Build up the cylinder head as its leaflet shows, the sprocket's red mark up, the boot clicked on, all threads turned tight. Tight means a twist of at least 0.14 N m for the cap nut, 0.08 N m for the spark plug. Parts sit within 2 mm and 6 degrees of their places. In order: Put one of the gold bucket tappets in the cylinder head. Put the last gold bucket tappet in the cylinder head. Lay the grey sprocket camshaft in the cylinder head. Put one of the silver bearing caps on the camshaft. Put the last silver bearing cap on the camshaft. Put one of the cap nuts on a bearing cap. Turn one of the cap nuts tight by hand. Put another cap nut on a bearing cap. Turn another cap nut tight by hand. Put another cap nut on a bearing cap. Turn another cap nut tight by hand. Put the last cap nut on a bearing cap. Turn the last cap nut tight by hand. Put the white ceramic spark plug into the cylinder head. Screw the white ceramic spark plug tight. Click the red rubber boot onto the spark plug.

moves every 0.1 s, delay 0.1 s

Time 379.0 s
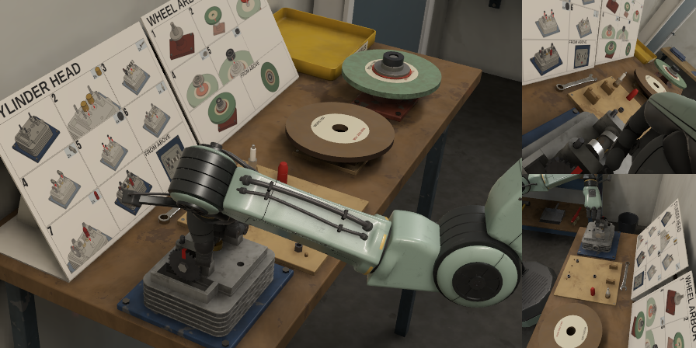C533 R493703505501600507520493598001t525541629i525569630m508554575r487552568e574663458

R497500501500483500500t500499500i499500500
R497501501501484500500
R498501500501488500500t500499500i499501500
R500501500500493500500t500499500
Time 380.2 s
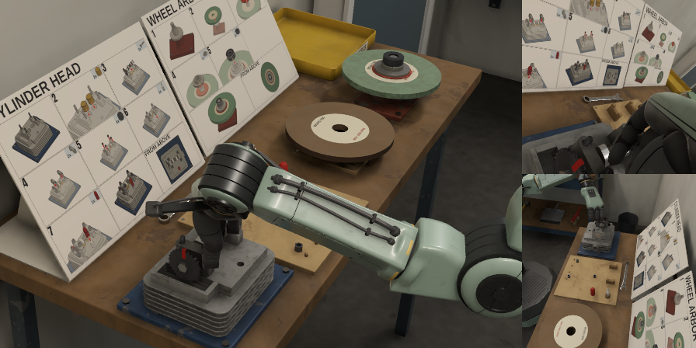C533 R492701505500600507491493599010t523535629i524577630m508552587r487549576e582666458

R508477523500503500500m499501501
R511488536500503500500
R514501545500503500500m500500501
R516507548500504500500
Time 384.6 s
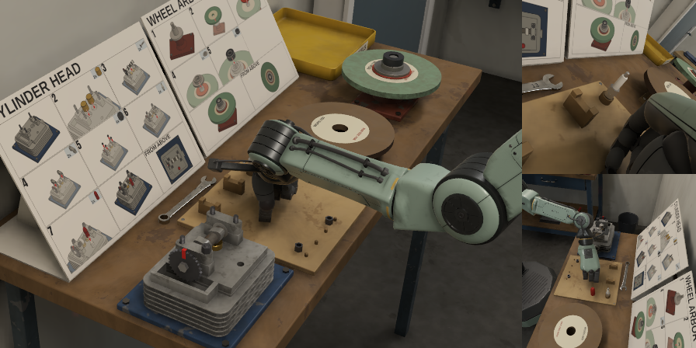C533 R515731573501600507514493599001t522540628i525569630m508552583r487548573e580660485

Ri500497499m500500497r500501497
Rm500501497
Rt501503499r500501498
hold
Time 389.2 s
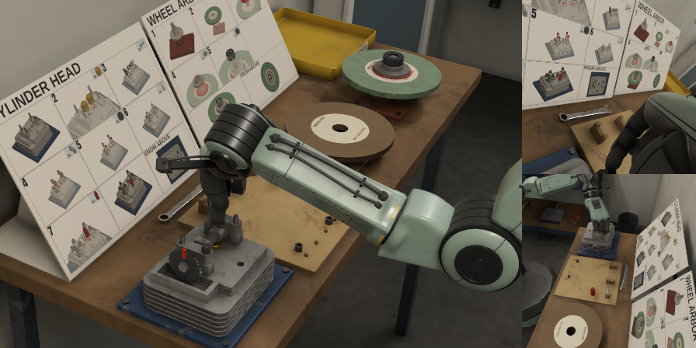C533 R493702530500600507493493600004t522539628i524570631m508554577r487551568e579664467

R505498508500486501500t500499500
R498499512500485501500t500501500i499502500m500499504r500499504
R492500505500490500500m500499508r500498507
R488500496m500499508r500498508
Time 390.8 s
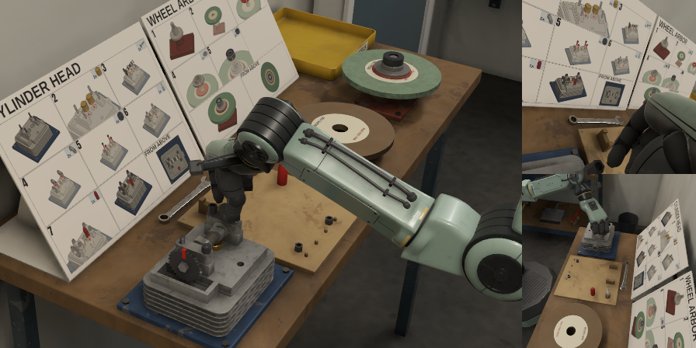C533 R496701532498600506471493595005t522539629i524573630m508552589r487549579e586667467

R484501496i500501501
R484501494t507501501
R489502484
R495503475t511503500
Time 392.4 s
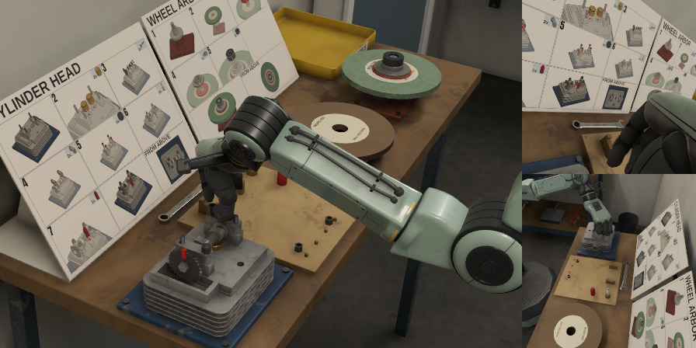C533 R491702532498600506471494596010t516535630i524574631m508552590r487549579e582665468

R510502489500500500500t502503499r500499501
R514499502t500499500
R517499506
R521500508i499499499
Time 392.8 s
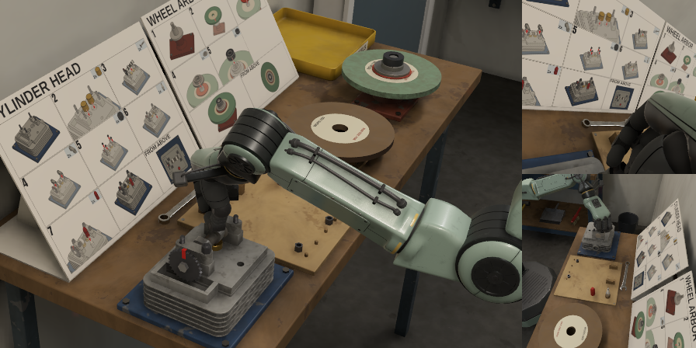C533 R491702526497600507470493595004t523541628i524574632m508552590r487548580e585667465

R517499518i499499498
R505498523i500494497
R492497512i500498499
R485501497
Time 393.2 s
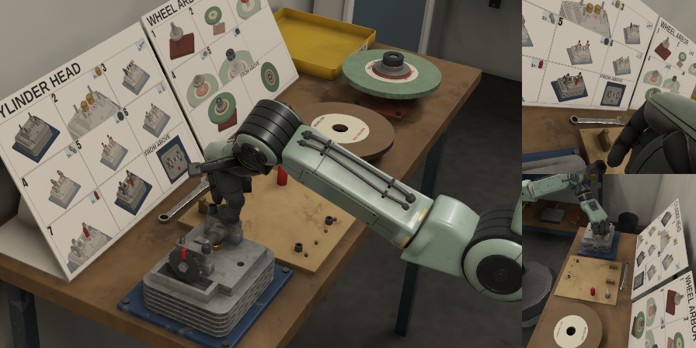C533 R496702533498600506471493595005t522539628i524574630m508552590r487548580e586667467

R483502494
R483501494t506500501
R489502485t509502501
R496503477t511503500
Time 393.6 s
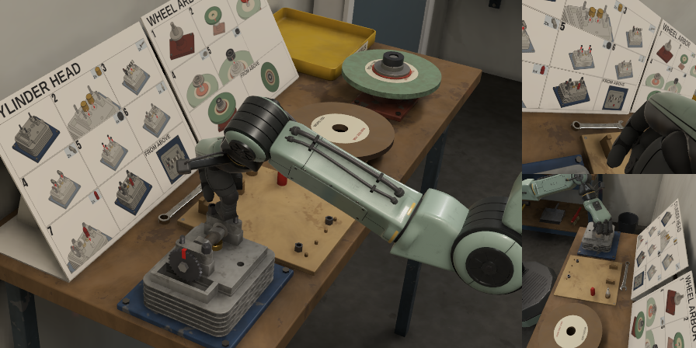C533 R492702532498600507471493595007t513537629i524573630m508552590r487548580e583665468

R506504488t505502499
R513500502t501500500
R518499506t499500500
R521499508
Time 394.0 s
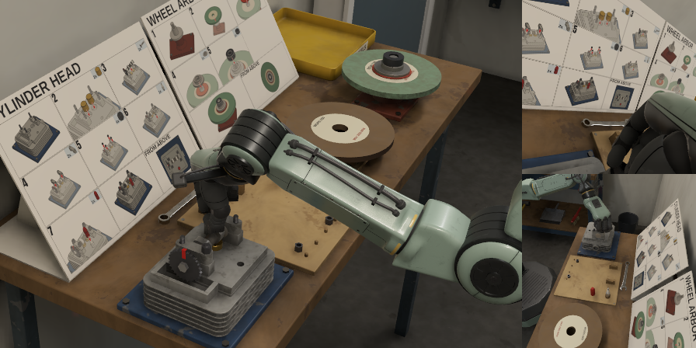C533 R491703526497600507470493595005t524539629i524573631m508552590r487548580e585667465

R516498519i499502501
R511498529500503499500
R507497523
R501499507
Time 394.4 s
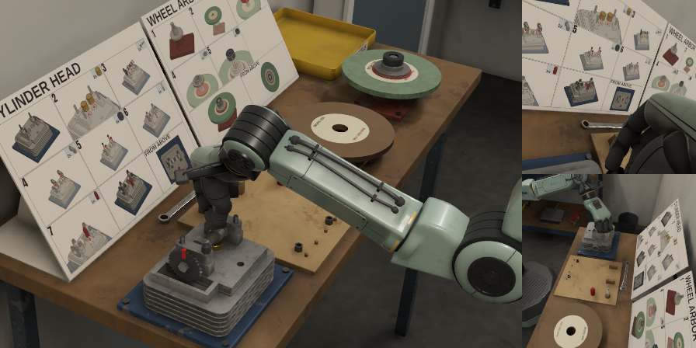C533 R492702530499600508469493595004t523539629i525571630m508552590r487548580e584666467

R488499499
R481500494t500504498
R487501484t503505498i500499500
R498501479t507507497
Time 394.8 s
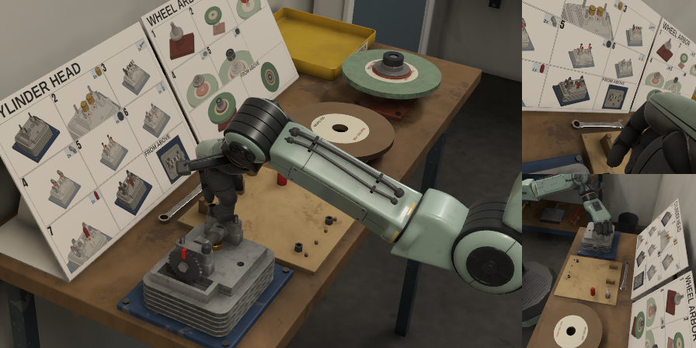C533 R491702531498600507471493596009t517535630i524574631m508552590r487548580e582665468

R510502489t503503499
R515499503t500499500
R517500506t499498501i500500499
R518501505
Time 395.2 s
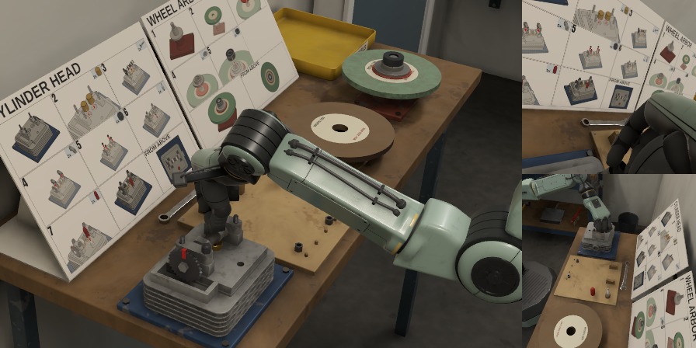C533 R491703526497600507471492595005t523541628i524576632m508552590r487548580e585667465

R505500504i500494497
R490499506
R488500505i500495498
R493501502
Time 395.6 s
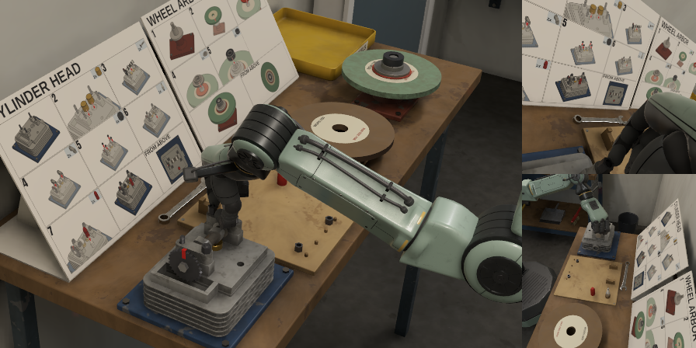C533 R494702529498600507471493596006t522539629i524574631m508552590r487548580e585667466

Ri500499500
Ri500502501
hold
hold
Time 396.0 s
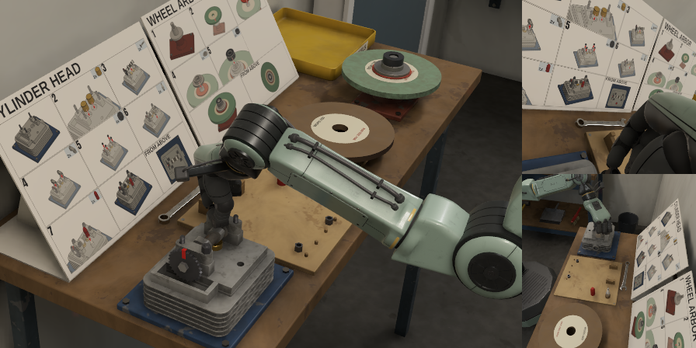C533 R492703530498600507471493596005t522539629i524572630m508552590r487548580e584666466

R507499502
R514497504
R509497509
R499498511
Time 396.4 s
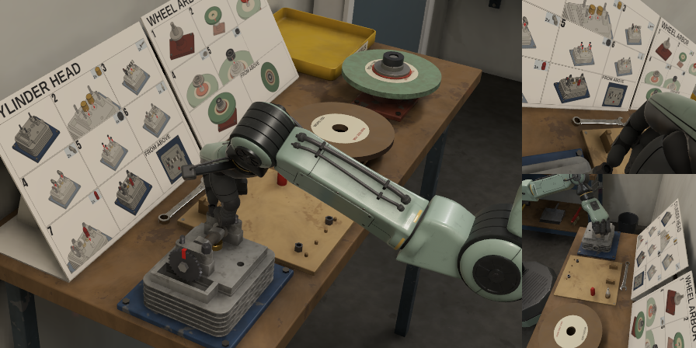C533 R495702530498600507471493596005t522539629i524574631m508552590r487548580e586667466

R491499504
R488501496
R485500494
R484500494t505501500
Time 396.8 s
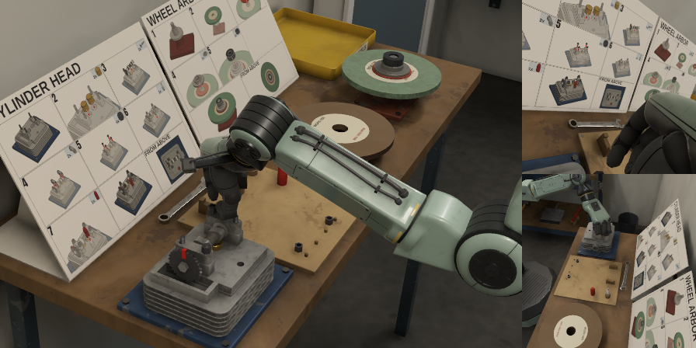C533 R494702533498600507471493596006t518538628i524574631m508552590r487548580e584666468

R489501485t509502500
R498503479t510504498
R509504488
R514500502t499500500
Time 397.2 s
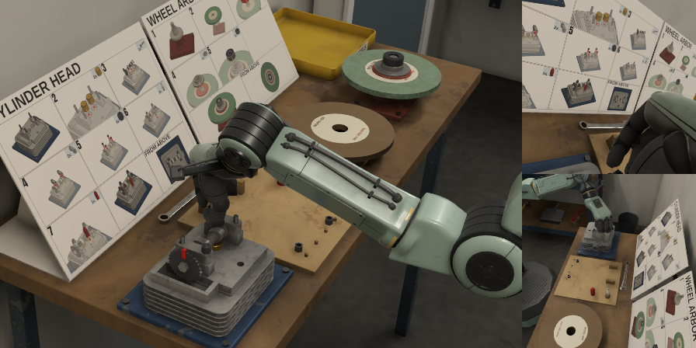C533 R491702526498600507471493595005t524539628i524574631m508552590r487548580e584667465

R518499506
R522500508
R518499520i498500499
R513498530
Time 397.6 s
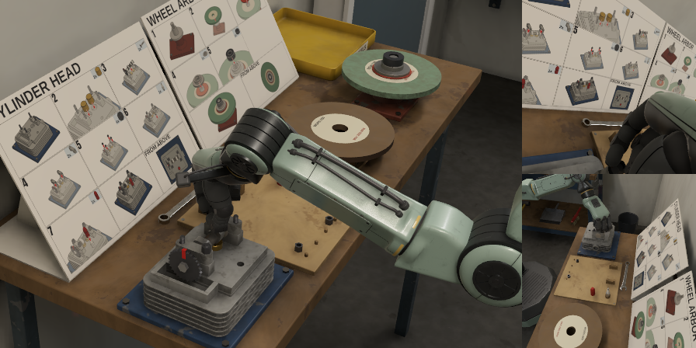C533 R491702525497600507469493595005t523539629i526574631m508552590r487548580e586668465

R509497524i497504501
R501499507
R487499498t499504498
R481500492t500504498
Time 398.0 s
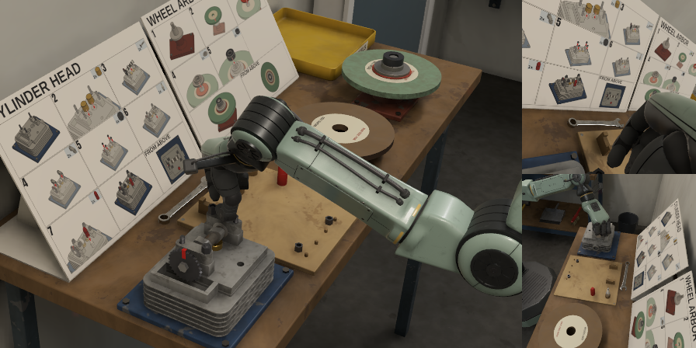C533 R495702533498600507471493596008t522536630i524574630m508553590r487548580e584666468

R487501483
R497501476500499501500t509505498
R509502488t505503499
R514500503t501500500
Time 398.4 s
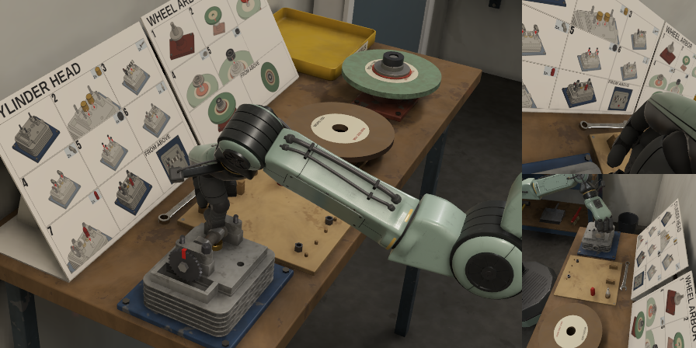C533 R490702526498600507471493595005t521540628i524574630m508553590r487548580e584666465

R518500507t500499501i500499500
R522500509500502499500
R519499520
R513499530i499501501
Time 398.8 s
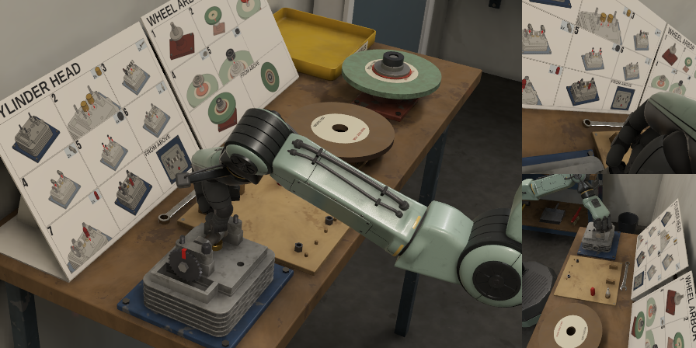C533 R491702525497600507468492595004t523540629i525573630m508553590r487548580e586668465

R509498524i497505502
R506499510i497507503
R490498500t499504498i499501500
R481500494t500504498
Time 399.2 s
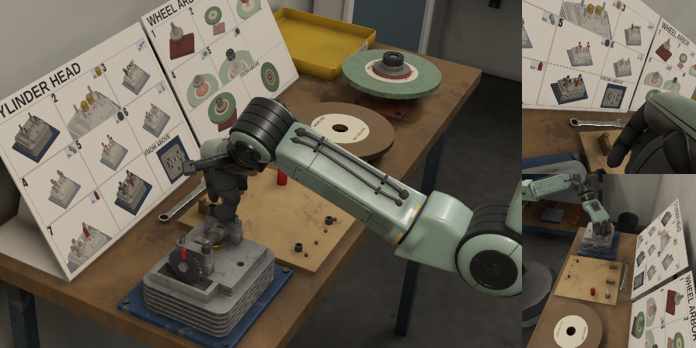C533 R494702533498600507471493595008t522536630i524574631m508553590r487548580e584666467

R488500484t502505498
R499501478t506506497i500499500
R510502489t502503499
R514499503t501500500
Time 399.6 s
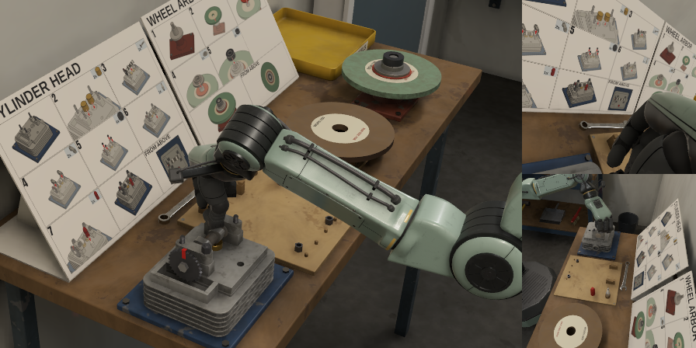C533 R490703526498600507471493595004t522540628i524574631m508552590r487548580e584666465

R519500507t500499501i500499499
R523500508
R519500518t500499500
R514499529i498498499
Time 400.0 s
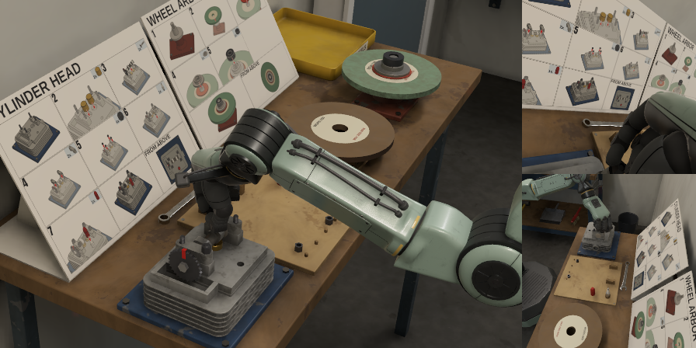C533 R491702526497600507469493595005t522540629i526575631m508552590r487548580e586668465

R509498523
R494497503i499500500
R483500493t500501500
R480502491
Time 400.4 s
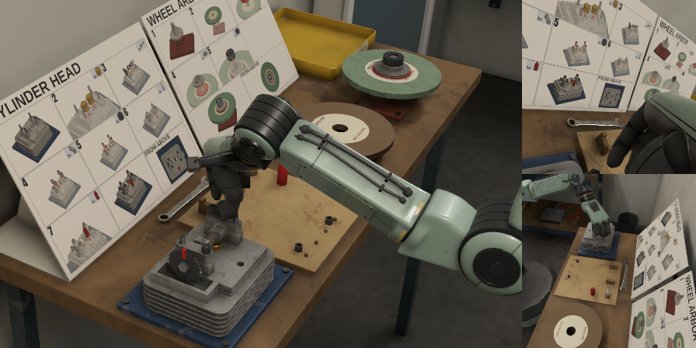C533 R494702533498600506471493596005t520539628i524573630m508552590r487548580e584666468

R488502483t506500501
R497502475t509501501
R505502486t509502500
R512501501t502501500i500498499
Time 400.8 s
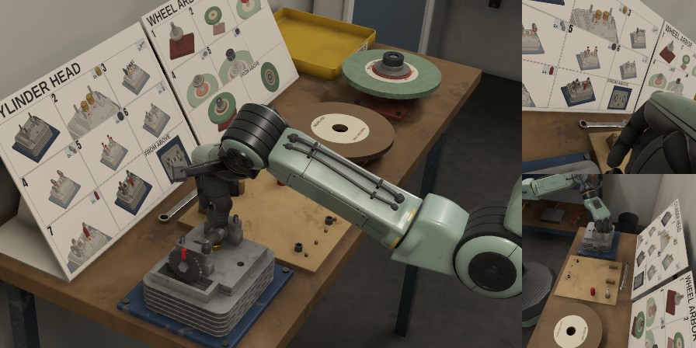C533 R491702527497600507471493595007t521539629i523575631m508552590r487548580e584666465

R519501506
R523501507i500496499
R517501516t499500500
R500498521i501492497
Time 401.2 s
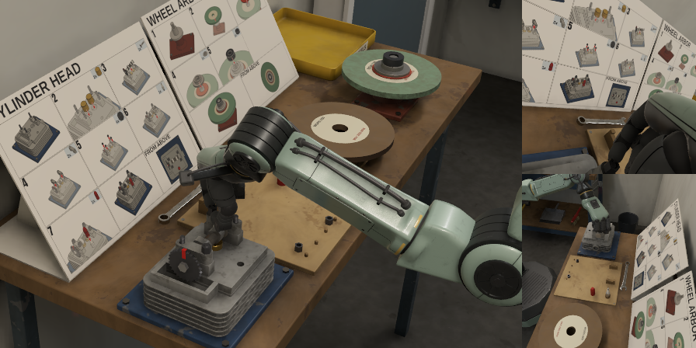C533 R495703528498600507471493595007t523539629i523579632m508552590r487548580e587668465

R488499511i500498499
R484502498i500501500
R484501495
R485500494
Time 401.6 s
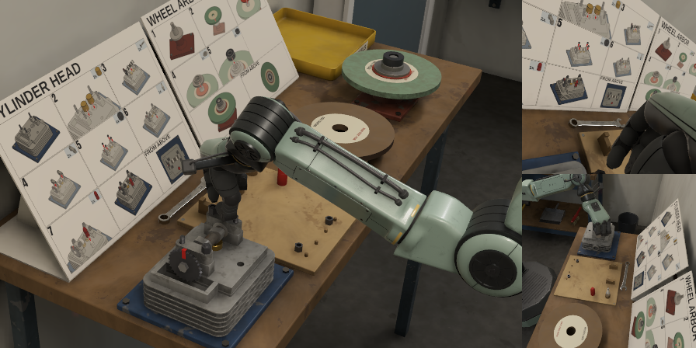C533 R493702533499600507471493596005t517538628i524572630m508552590r487548580e584666467

R490501486t509502500
R498503479t509504498
R509503488t503502499
R514499502t500501500
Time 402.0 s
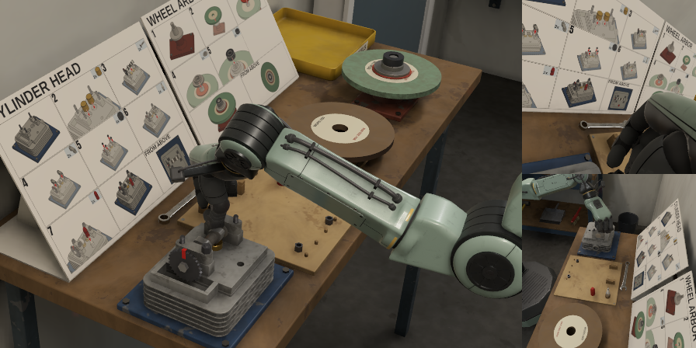C533 R490703526498600507471493595005t524539629i524573630m508552590r487548580e585667465

R518499507t498500500
R521499507i499500500
R514499512
R505499517
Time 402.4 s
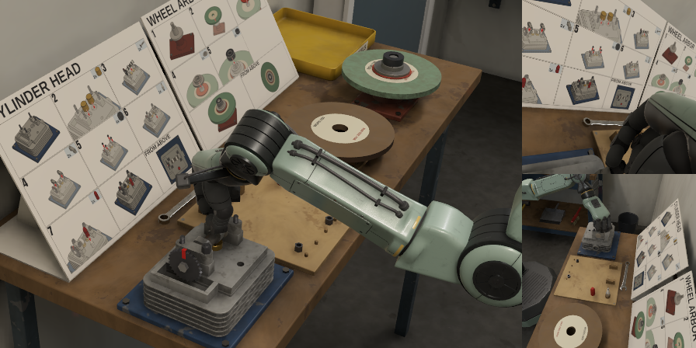C533 R491703525497600507469493595004t523539629i526573630m508552590r487548580e586668465

R505499515i498504501
R507499510i497506502
R503500502
R498500498i500500501
